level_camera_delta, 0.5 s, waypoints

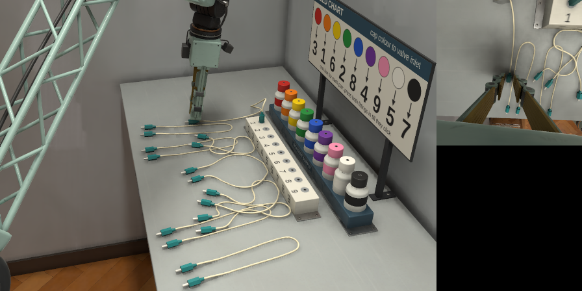R -75 731 1352, -14 99 -2, 13 0 -99, 26. Base. Camera 1630, 0 54 84, 100 1 0

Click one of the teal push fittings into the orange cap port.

R501524500501500500500
